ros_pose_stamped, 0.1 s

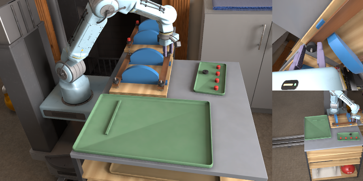R 506 169 61, 0 0 -100, -57 -82 0, 34. Base. Camera 638 -971 654, -21 79 -58, 98 21 -6
pose: {position: {x: 0.5055, y: 0.1690, z: 0.0606}, orientation: {x: -0.954, y: 0.300, z: -0.001, w: 0.000}}
gripper: {position: 0.0340}
base: {forward: 0.0000, left: 0.0000, turn_left: 0.000}

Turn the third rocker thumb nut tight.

pose: {position: {x: 0.5116, y: 0.1664, z: 0.0605}, orientation: {x: -0.996, y: 0.084, z: -0.001, w: 0.000}}
base: {forward: 0.0000, left: -0.0001, turn_left: 0.000}
